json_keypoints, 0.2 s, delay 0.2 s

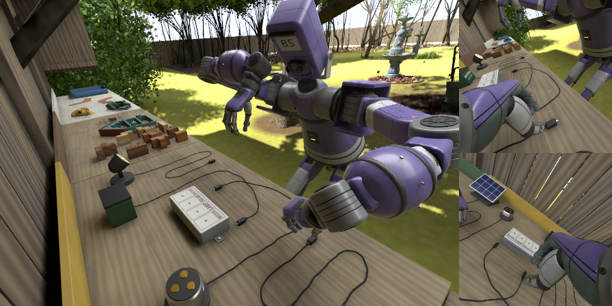R 418 -44 239, 0 0 -100, 100 0 0, 23, tips 15 27 124, 21 66 125, 4 66 125, -12 67 122. L 478 287 74, -32 3 -95, 7 100 0, 23, tips 15 -27 124, 21 -66 125, 4 -66 125, -12 -66 122. Base. Camera 871 519 513, -52 -73 -45, -79 60 -7
{"right": {"points": [417.8, -43.9, 359.3, 396.0, -43.8, 239.3, 439.5, -43.8, 239.2], "thumb": [15.0, 27.3, 124.4], "index": [21.0, 65.8, 125.2], "middle": [4.1, 65.7, 125.5], "ring": [-12.4, 66.6, 121.7]}, "left": {"points": [517.3, 284.1, 187.9, 480.0, 309.0, 74.5, 476.9, 265.7, 74.3], "thumb": [15.1, -27.4, 124.3], "index": [20.9, -66.0, 125.5], "middle": [4.1, -65.7, 125.4], "ring": [-12.4, -66.5, 121.7]}, "base": [0.0, 0.0, 0.000]}

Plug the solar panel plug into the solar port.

{"right": {"points": [417.9, -44.1, 359.6, 396.2, -44.1, 239.6, 439.6, -44.0, 239.6], "thumb": [15.1, 26.9, 124.4], "index": [20.9, 65.2, 125.7], "ring": [-12.5, 66.2, 121.8]}, "left": {"points": [501.4, 299.8, 180.2, 478.6, 309.1, 60.7, 478.5, 265.9, 65.3], "thumb": [15.2, -26.9, 124.4], "index": [20.9, -65.6, 125.6], "ring": [-12.5, -66.6, 121.7]}, "base": [-0.1, -0.2, 0.000]}
